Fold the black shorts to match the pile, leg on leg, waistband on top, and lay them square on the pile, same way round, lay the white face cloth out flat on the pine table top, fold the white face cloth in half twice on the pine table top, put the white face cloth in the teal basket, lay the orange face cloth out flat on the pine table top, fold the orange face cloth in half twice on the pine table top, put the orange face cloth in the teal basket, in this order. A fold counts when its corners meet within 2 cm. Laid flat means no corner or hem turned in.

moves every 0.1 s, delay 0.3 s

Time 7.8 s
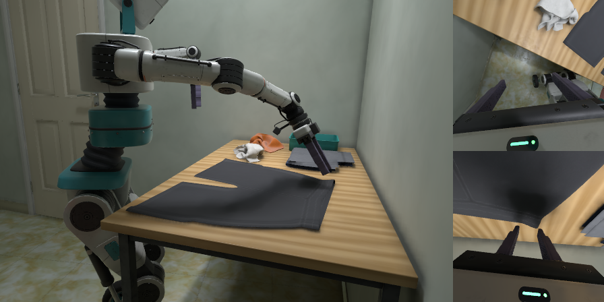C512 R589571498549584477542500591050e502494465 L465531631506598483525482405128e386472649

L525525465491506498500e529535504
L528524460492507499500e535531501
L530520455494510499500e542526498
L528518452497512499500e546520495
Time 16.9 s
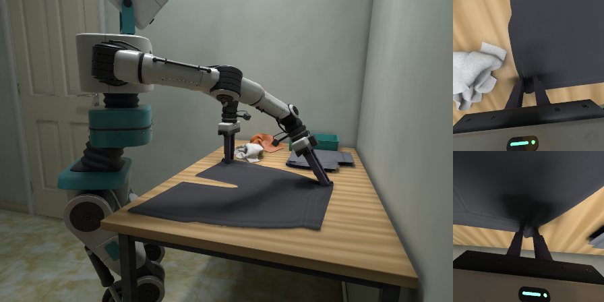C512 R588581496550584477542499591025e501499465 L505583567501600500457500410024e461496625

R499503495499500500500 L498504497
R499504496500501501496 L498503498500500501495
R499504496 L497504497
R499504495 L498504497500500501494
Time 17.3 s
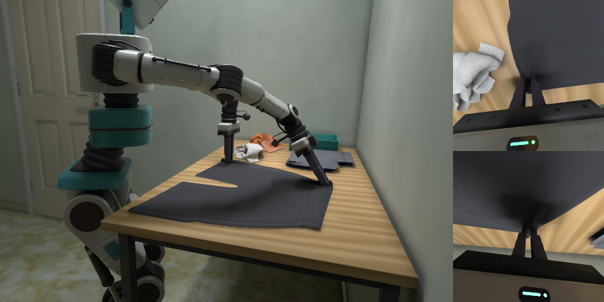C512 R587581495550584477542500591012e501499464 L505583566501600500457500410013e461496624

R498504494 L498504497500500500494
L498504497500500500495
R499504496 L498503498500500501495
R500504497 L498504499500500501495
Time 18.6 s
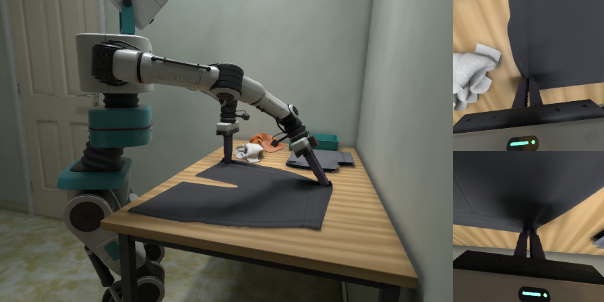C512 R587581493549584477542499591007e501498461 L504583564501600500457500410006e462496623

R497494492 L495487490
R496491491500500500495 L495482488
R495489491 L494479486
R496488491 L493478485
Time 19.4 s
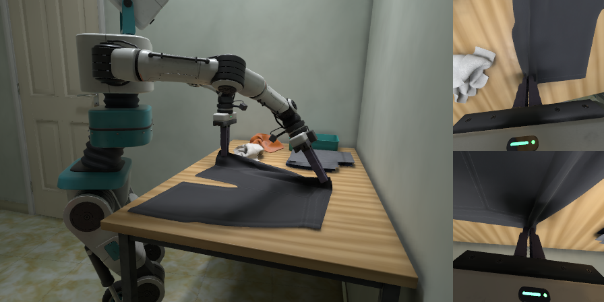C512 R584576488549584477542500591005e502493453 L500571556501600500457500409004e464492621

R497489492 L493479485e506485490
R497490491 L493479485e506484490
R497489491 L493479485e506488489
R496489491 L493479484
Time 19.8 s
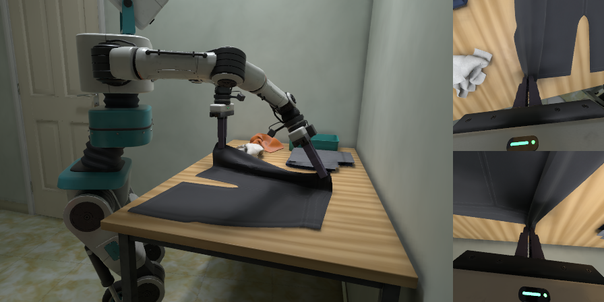C512 R582571484549584477542500591004e502489447 L497562549500600500457500410004e466488618

R496490492 L492480484
R497490491 L492480483
R496490491 L492480483
R496490490 L492481483
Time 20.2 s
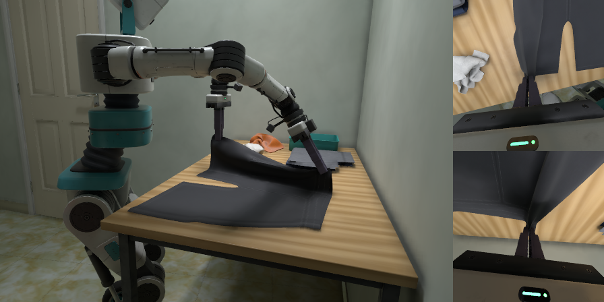C512 R580566480549584477542500591004e501486442 L494553542500600500458500409004e469482614

R496490490 L492482483
R496491490 L492482483
R496491490 L492482482
R496491490 L491482481
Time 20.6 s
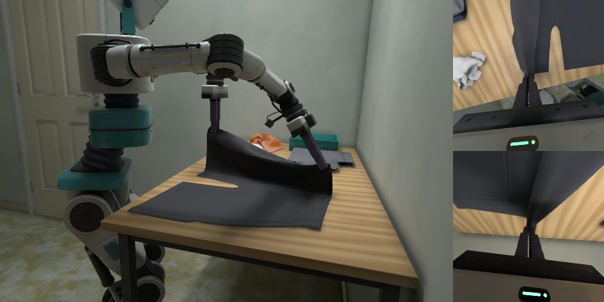C512 R578562476549584477542500591004e500483437 L490544535500600500457500410004e471478609

R495491489 L491484481
R495492489 L491485480
R495493488 L490486479
R495494488 L490486479
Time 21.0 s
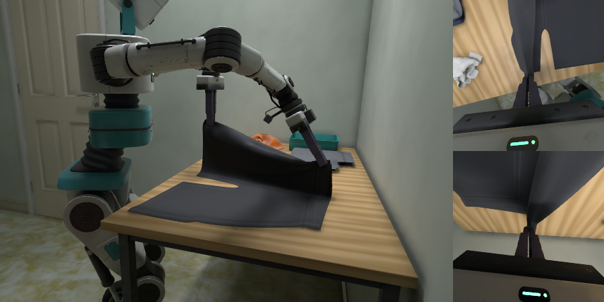C512 R576558472549584477542500591004e498480432 L487536527500600500458500409004e473473602

R495494488 L490488478
R495495487 L489491477
R494496487 L490493477
R495497488 L490495479
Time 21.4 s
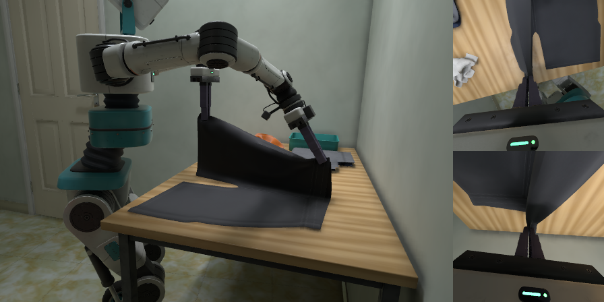C512 R574555467549584477542500591004e496478426 L482530518500600500458500409004e475469594

R496498490 L491496482
R497499493 L494497487
R498500495 L496499491e500495491
R499500497 L498500495
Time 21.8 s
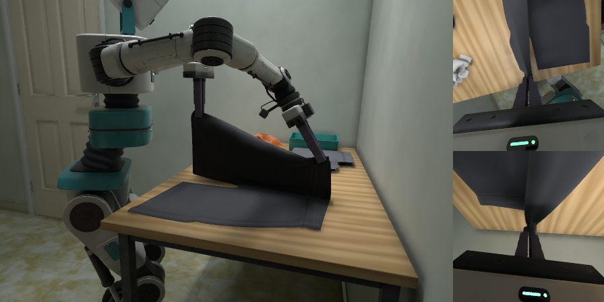C512 R572553462549584477542500591004e493477421 L478528508500600500458500409004e476467584

hold
hold
hold
hold
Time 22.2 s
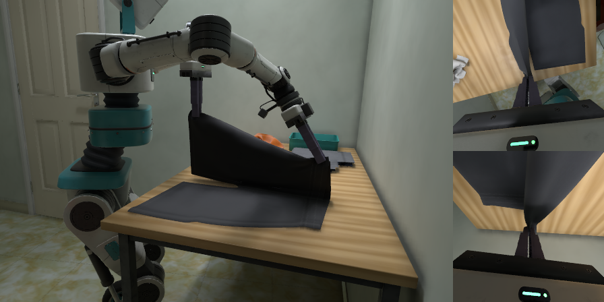C512 R571553460549584477542500591004e492477419 L476527505500600500457500409004e476465580

hold
hold
hold
hold
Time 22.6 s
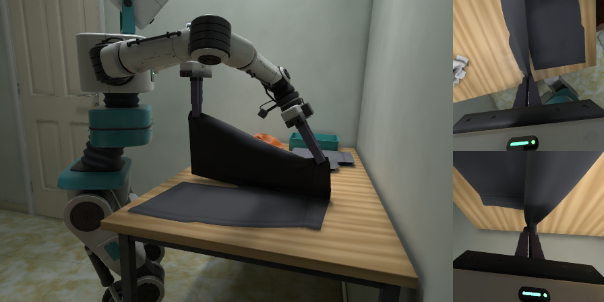C512 R571553460549584477542500591004e492477419 L476527505500600500457500410004e476465580

hold
R500500501
R501500502 L500499501 B500500498
R501500502 B500500496
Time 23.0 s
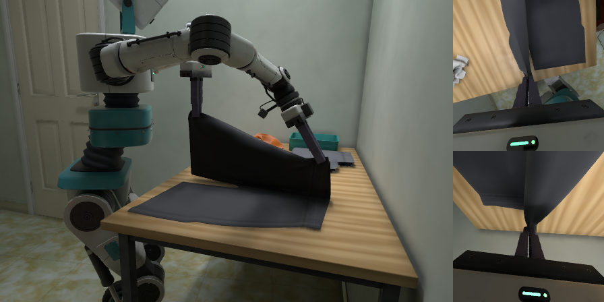C512 R571553460549584477542500591004e492477419 L476527505500600500457500409004e476465580

R501500502 L499500501 B500500495
R501500503500499500500 L499500502500499500500 B500500493
R501500505 L500500503 B500500491
R502500507500499499500 L500500503500499500500 B501500490
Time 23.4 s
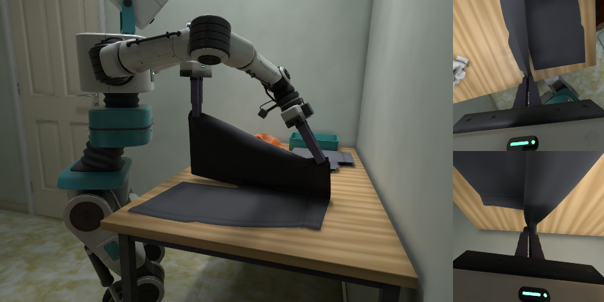C512 R570553460549584477543500590004e492477419 L476527505500600500457500410004e476465580

R503500510500498499500 L500500504500498500500 B501500489
R504500512500498500500 L500500505 B500500488
R504500513500498500500 L500500506501498500500 B500500486
R504499514500498500500 L499499506501497500500 B501500485
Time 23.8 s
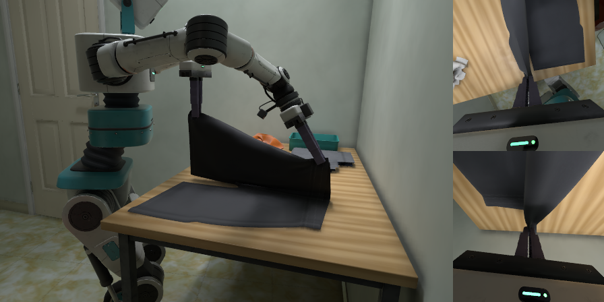C512 R570553458549584476544500590004e490477418 L476527504500600499456500410004e478465579

R504500515500497500500 L500499507500497500500 B501500483
R505500517500497500500 L501500508500497501500 B500500482
R505500519500497499500 L500500508500497501500 B500500481
R506500520500497499500 L500500509500497500500 B501500481
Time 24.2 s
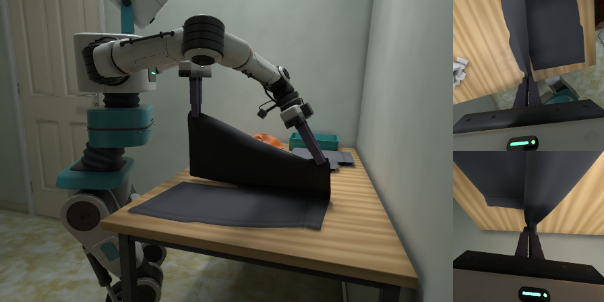C512 R570553456548584476545500589004e489477418 L476527503501600500456500410004e481465578

R507500521500496500500 L500500510500497500500 B501500480
R507500522500496500500 L500500510500496500500 B501500478
R506500523500496500500 L500500510501496500500 B501500477
R507500524500496500500 L500499511501496500500 B501500477
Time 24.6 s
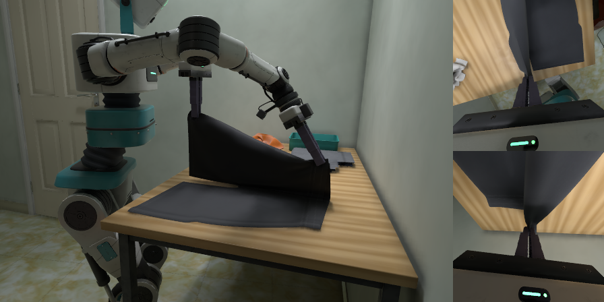C512 R569553455548584475545500589004e486478418 L476527503500600500454500411004e485465577

R508500526500496500500 L500499512500496500500 B501500477
R508500527500495499500 L500500512500496500500 B500500477
R508499526500495499500 L500500512500496501500 B500500476
R508499526500496499500 L500500511500495501500 B501500475
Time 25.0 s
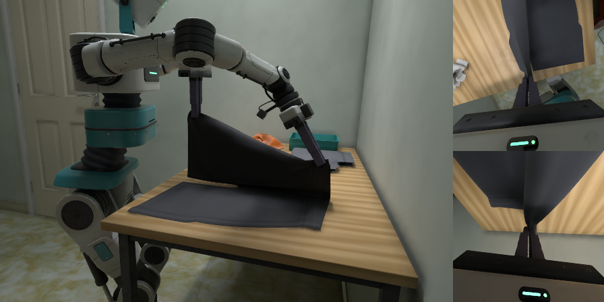C512 R568553453548584475546500589004e484478420 L476527502501600500454500411004e489465576

R509500527500496500500 L501500512500495500500 B501500475
R509501528500495500500 L501500513501496500500 B501500476
R508500528500495500500 L500499513501495500500 B501500476
R508499528500495499500 L500499512500495500500 B501500476
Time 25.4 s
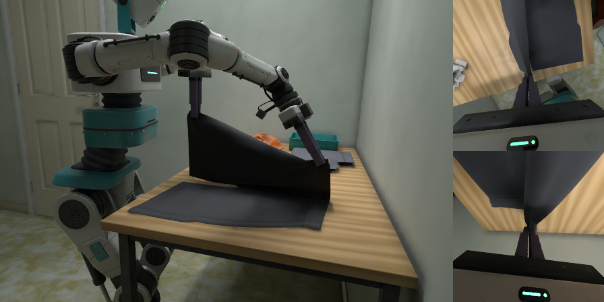C512 R568553453548584475547500589004e481479421 L476527502500600500454500411004e494465575

R509500528500495499500 L501500512500495500500 B501500476
R509500528500495500500 L501500512500496500500 B501500477
R508500527500496500500 L500500512500496500500 B501500478
R508500526500496499500 L500500512500495500500 B500500478
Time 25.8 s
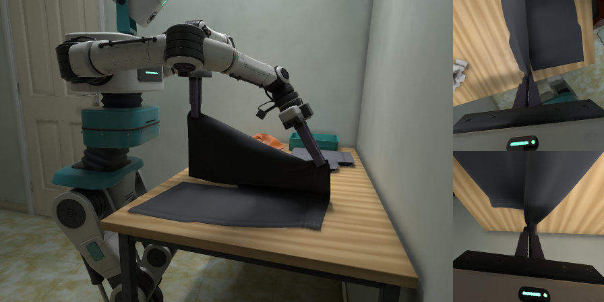C512 R568553453548584475546500589004e478480424 L476527502500600500453500411004e499465573

R508500526500495499500 L501500512500495500500 B500500479
R508499525500495500500 L501499511501496500500e498496511 B501500479
R508500524500496500500 L500499511501496501500 B501500480
R508500523500496500500 L500500510500496501500 B501500481
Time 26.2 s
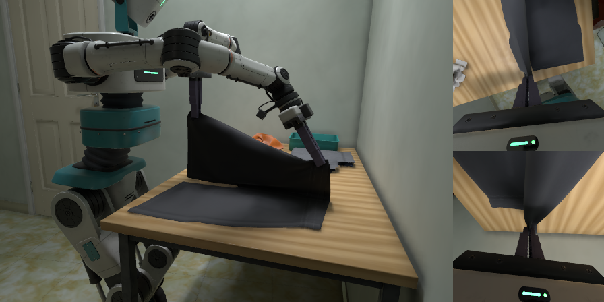C512 R568553453548584475546500589004e475482428 L476527502501600500454500411004e503465572

R507499523500496499500 L500500510500496500500 B500500483
R506499522500497499500 L501500510500497500500 B500500484
R506500520500497500500 L501500509500497500500 B501500485
R506500519500497500500 L500500508500497500500 B501500486
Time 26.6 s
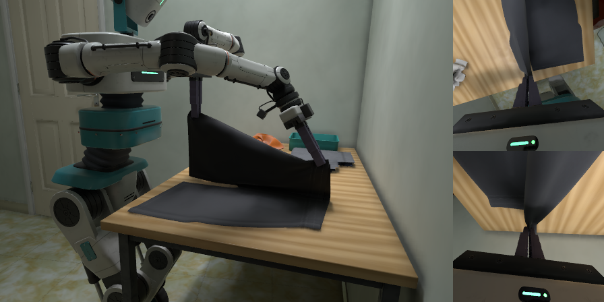C512 R569553454548584475545500589004e473483431 L476527502500600500454500411004e506465571

R506501517500497500500 L500500508500497500500 B500500488
R505500516500497499500 L500499507500497500500 B500500489
R504499515500497499500 L500499507500498500500 B500500491
R504500512 L501500506501498500500 B501500492
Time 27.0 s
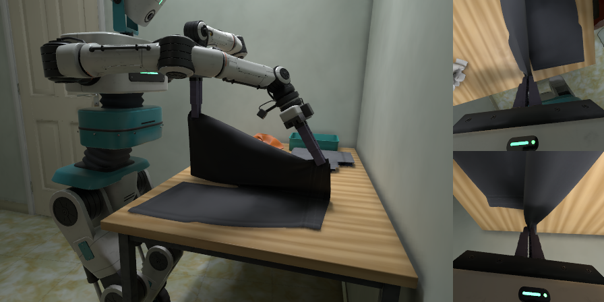C512 R569553455548584476545500589004e471484435 L476527503500600500454500411004e509465570

R504500511500499500500 L500500505501498500500 B501500493
R503500509500498500500 L500500504 B500500495
R503500507 L500500503500499500500 B500500497
R502500506 L500500503
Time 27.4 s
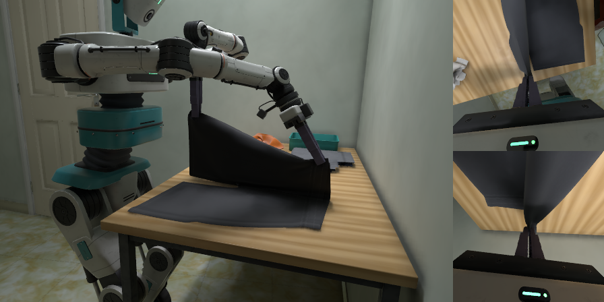C512 R569553456549584476545500590004e470485438 L476527503500600500455500411004e511465570

R502500505499499500500 L500500502500499500500
R501500504 L500500502
R501500502
L500499501
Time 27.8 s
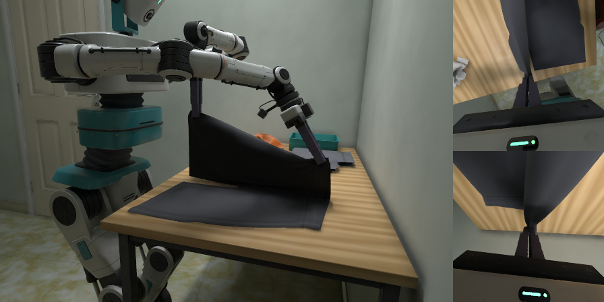C512 R570553458549584477544500590004e470486441 L477527504501600500456501410004e511465570

hold
hold
hold
R500500500
